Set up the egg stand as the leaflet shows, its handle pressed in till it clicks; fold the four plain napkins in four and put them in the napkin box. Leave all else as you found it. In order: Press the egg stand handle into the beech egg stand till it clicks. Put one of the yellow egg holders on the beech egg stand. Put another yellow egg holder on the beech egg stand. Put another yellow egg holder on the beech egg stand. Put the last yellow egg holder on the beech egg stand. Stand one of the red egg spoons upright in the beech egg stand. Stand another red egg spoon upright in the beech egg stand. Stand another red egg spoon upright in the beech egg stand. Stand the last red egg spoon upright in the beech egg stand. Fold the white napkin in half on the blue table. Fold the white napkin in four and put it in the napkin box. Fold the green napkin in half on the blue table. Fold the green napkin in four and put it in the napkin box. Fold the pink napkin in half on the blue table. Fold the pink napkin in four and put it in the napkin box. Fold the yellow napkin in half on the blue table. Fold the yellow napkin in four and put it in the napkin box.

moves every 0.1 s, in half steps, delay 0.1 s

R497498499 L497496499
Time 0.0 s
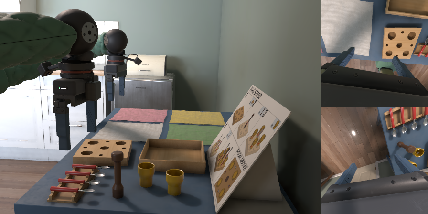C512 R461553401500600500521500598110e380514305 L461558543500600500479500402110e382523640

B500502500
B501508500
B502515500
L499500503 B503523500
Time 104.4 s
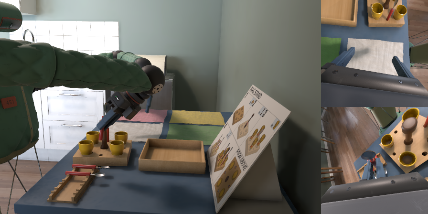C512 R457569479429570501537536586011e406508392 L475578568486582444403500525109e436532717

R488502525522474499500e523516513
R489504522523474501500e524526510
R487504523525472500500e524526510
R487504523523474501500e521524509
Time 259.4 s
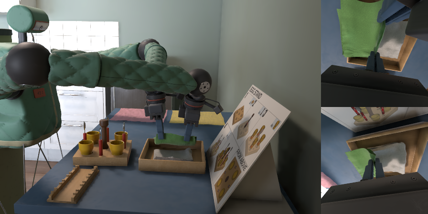C512 R527589505489596525491524403008e416518445 L505589507514599497491498400003e486515633

R496520472509500500500 L495520471506500499500
R495518471508500498500 L495520471506500499500
R494516472508500498500 L495516471506500499500e485522440
R494512469506500499500 L494512469506500499500e483522441
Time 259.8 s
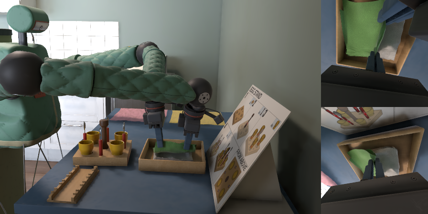C512 R527594498489594531491530405008e412523441 L504594500515599501491503400003e484518623

R495512466506500499500 L494510469504500500500e483524441
R494510469 L494510469504500500500
R495508475 L495508475
R498502483 L496504484
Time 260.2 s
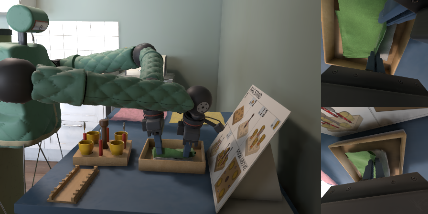C512 R526597490490593535492534406008e410526439 L504597492515599506491507401003e481520614

R497500490 L498500492
L498498496
hold
R498496501
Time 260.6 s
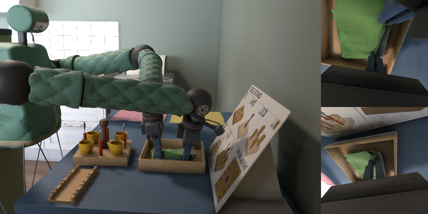C512 R526598489490593535491534406008e409527438 L503598491515599505491507401003e480520613

hold
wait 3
R499496503
R500496504 L498496505
hold
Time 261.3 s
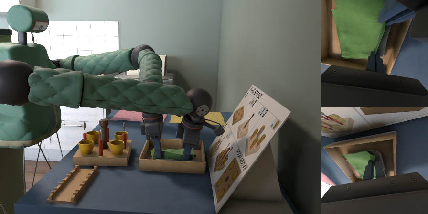C512 R526597489490593535491534406008e409527439 L503598491515599505491507401003e480520613

R500496504
hold
hold
R498492501500500500514 L496492502502500499519
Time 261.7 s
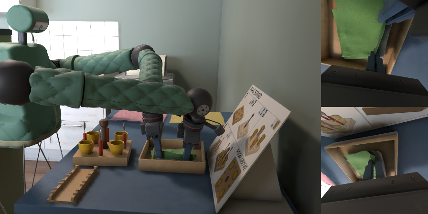C512 R526597489490593535491534406008e410527439 L503598491515599505491507401003e480520613

R498490501 L496490502
R498492501
hold
hold
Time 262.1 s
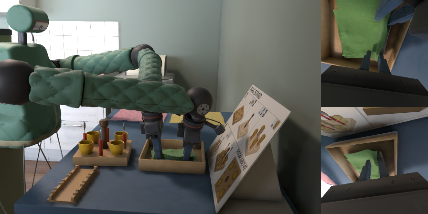C512 R526597489490593535491534406022e410526439 L503597491515599506491508401022e480520613

hold
R498496501 L499496503
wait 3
R497492499 L499494498
R497488495 L498490492498500501500
R497480486 L497482486
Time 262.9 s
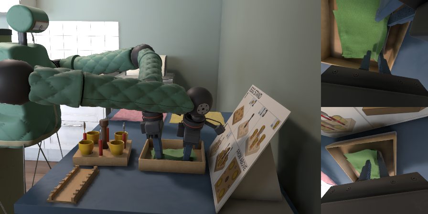C512 R526596488490593535491534406022e409526438 L503596490515599506491507401022e480520612

R498474483500500500505 L495474482498500501505
R497462486 L496462484
R497454495500500500508e512488509 L497454495497500499508e490494482
R499450510 L499452510e496490493
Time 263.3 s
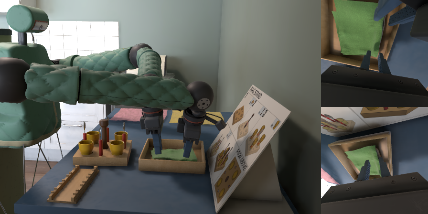C512 R526588485490593535491534406030e408523438 L503588487515599504491506401030e478517610

R500452521498500501503 L500452521500500500503e498490501
R502456524 L501454522e499492503
R501456522500500500503 L503456521e500492504
R500458521 L501458522
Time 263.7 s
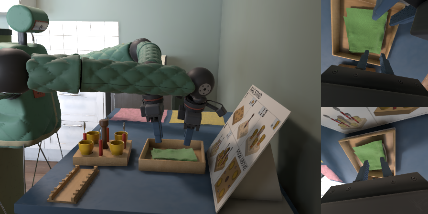C512 R526580489489593534491534406036e409519440 L504581491515599505491506401033e479512614

R499462519 L499462519500500500503
R499472514 L499472514
R499482510 L499484510
L498492505
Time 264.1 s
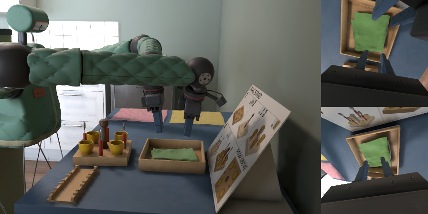C512 R526575492489593535491534406036e409517440 L504575494515599505491506401036e479509617

R499494503 L499494503
hold
hold
R501496511497500499500 L496496514
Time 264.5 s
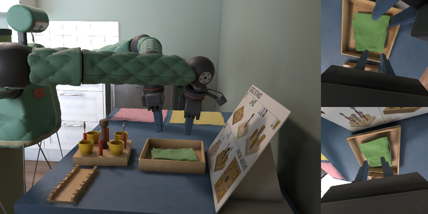C512 R526574492489593535491534406036e409517441 L504575494515599505491506401036e479509617

R504496520492498498503 L492496527498502501500
R510498540485496494500 L488494548499502503500
R516498555479494491506 L482494567498502505503e519502551
R520498566474492489500 L478494585498502505500e522500570
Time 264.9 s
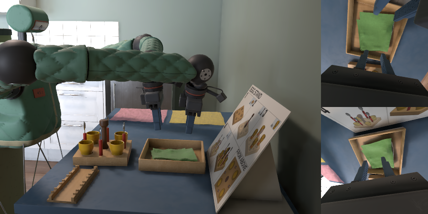C512 R529575499492596525495525403042e413513444 L501575503513599504490505401036e482507627

R523498574469492490503 L473494597498504505505e525504587
R521498575472490490500 L473494601498504508500e524508589
R518498574476486490500 L474494599498504508500e520510587
R509500570483480493500 L473496597499504507500e516512587
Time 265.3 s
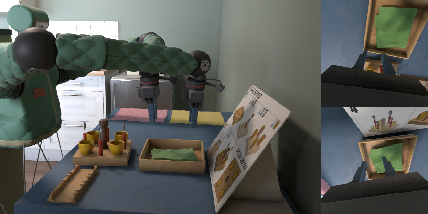C512 R533575514498600505504505400045e421506454 L496574523509600502487503401041e487505648

R501500572488474495500 L472496600499504507503e513514591
R497502573496470497500 L473496601499504507500e510514593
R493502575499466498503 L473494601499504507500e506514595
R489504572500466500500 L475496600499506507500e503516592
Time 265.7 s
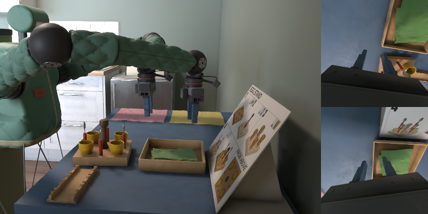C512 R533576530500600500526500403048e428504461 L491573545504600500483501401044e488505670

R488502570500466500500 L478496601499510507500e500520596
R489502572500466500500 L482498604501518506500e497522595
R489502572500466500500 L485500602500524504503e494526592
R489504572500466500500 L489504600501528502500e489526593
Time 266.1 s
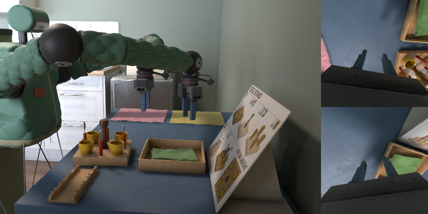C512 R531577545500600499549499413048e433504467 L487574566500600500471500404044e486508692

R490504569500468500500 L491506601500530500500e485526593
R489504572500466500500 L492504602500532500500e480526593
R489504572500466500503 L492504602501532502500e477528595
R484504570500468500500 L491506601503532501500e474530590
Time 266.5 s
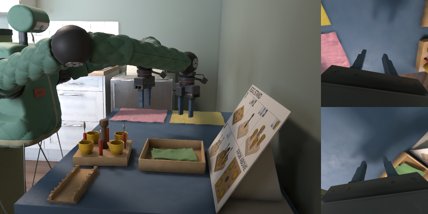C512 R530579560500600499569499428051e438505474 L486575588500600499450499413047e481512714

R477504570503470501500 L491506601502532499500e469532592
R464506572503474501500 L491504601500532500500e462532594
R454508573500478500500 L490504599500532500503e458528589
R441510576500478500500 L491504601503534501500
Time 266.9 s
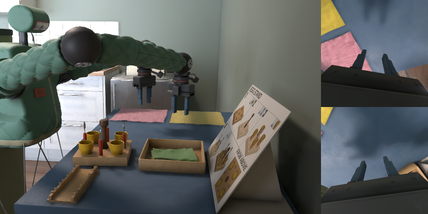C512 R523581576500600500582500443051e442506480 L484577610500600499431500428049e472517735

R435510577500480500500 L491504601503534501500
R436510574500482500500e520502532 L491506596500532500500
R434510575500482500500e521498539 L491508596500532500500
R434508575500482500500 L492508598502532499500
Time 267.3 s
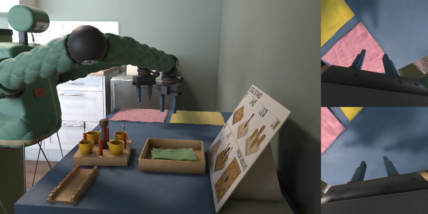C512 R509583593500600499590499456051e445504486 L483579632500600499415500447050e459523755

R436510574501482502500 L490510594502532499500e434530575
R436510574503482501500 L490516594501534502500e430532572
R434510575502482499500 L492520593501534502500e428538569
R436510574500482500500 L491520592502534499500e427536563
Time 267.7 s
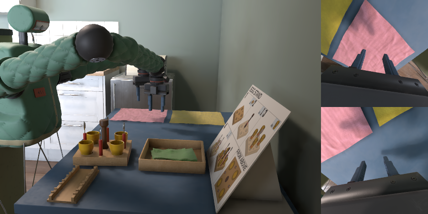C512 R496586609501600500595499468051e449503494 L481583652500600499405499470050e443530772

R434512575501482502500 L490520594502534499500e422538561
R434510575501482502500 L490520594500534500500e416536560
R436510574500482500500 L491520592500532500500e417532552
R441508567500484500500 L492518582502530499500
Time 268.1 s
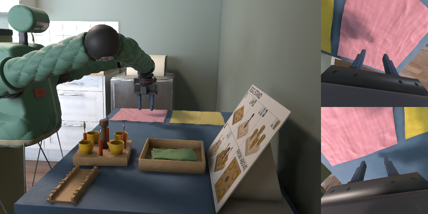C512 R480589627500600499599500483051e454503506 L480588675500600499400500497050e424538786

R450508555500486500500 L493516570502526499500
R464504538500490500500 L496510550500518500500
R477500524502494499500 L496504530500512500500
R490498510 L497500511
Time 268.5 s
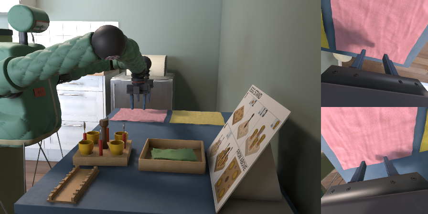C512 R474590635501600499599499489051e457504514 L479591685500600499400500510050e413542792

hold
hold
hold
hold
hold
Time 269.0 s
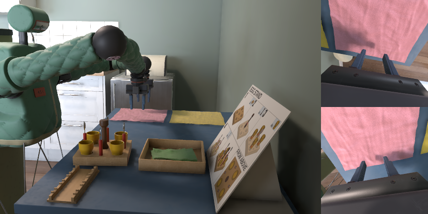C512 R474591635501600500599499490051e457504514 L479591685500600499401500510050e412542792

R496498497
R497498495 L497496495
hold
hold
hold
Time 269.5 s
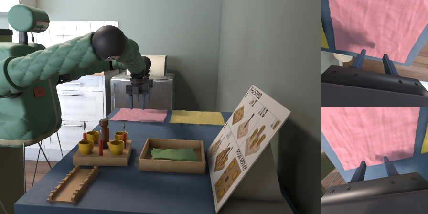C512 R474591635501600500599499489051e457504514 L479591684500600500401500510050e413542792

R497504499 L499504498
R497512499 L499512498
R496524497 L497524499
R496536497501498502500 L497534499
